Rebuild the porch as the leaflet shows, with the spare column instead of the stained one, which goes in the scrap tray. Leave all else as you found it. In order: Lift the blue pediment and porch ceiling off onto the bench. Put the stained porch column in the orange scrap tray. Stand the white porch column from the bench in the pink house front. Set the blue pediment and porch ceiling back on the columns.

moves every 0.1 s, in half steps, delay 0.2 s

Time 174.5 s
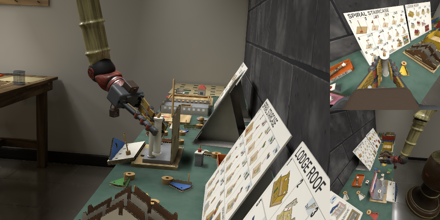C511 R493570548566549444435500424018e416436580

R450482605500476500500
R452480604500476500500
R456484606500476500500
R461490609502476501500
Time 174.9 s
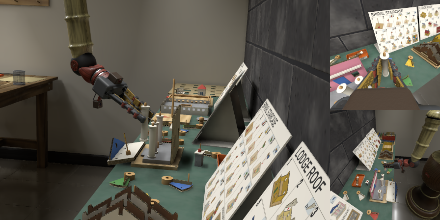C511 R483567570575549455449500414018e407431591

R478500612502474501500
R499514611500472500500
R522528608500470500500
R540538602502470501500
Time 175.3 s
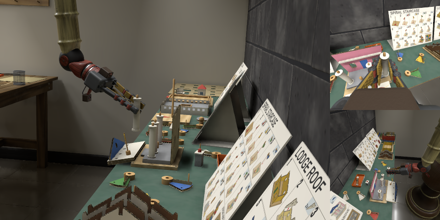C511 R478567593582549469465499406018e401431602

R547540590502474501500
R549536575502478501500
R547526551500482500500
R546516525
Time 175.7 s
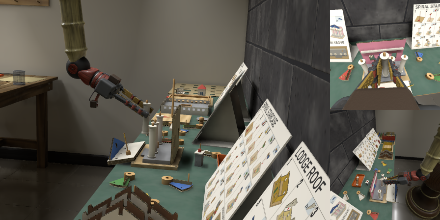C511 R487575612585550484482499402018e405439609

R536508505
R519500500503498499500
hold
hold
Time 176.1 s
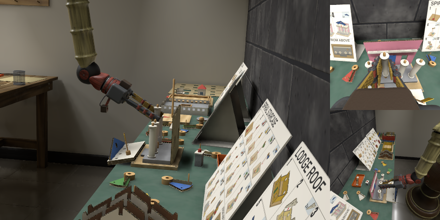C511 R494578616586550488487499401018e409443608

hold
hold
hold
R500498496
R501498494
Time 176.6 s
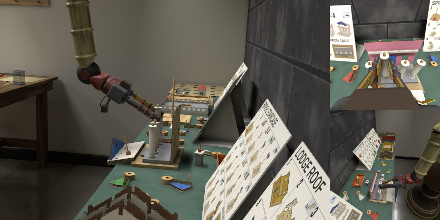C511 R494578616586550489487500401018e409443608

hold
hold
R497496498
R497498498
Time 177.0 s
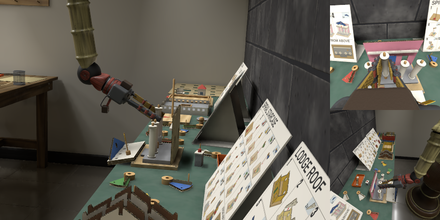C511 R495578615586550489487500401018e409443608

R497504498
R498512499
R498518499
R498520499
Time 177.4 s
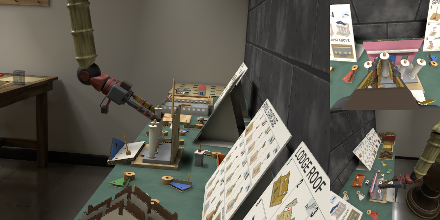C511 R494580615586550489487500401018e410444608

R499520497
R499520497
R498520496
R498518496
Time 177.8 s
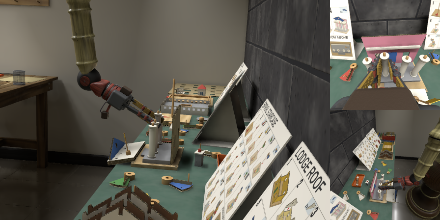C511 R494585616586550489487500401018e412449610

R498510496
hold
hold
hold
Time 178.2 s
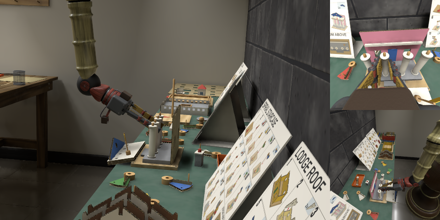C511 R494588615586549489487500401018e413451610

hold
R497496498500500500518
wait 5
Re513506510
hold
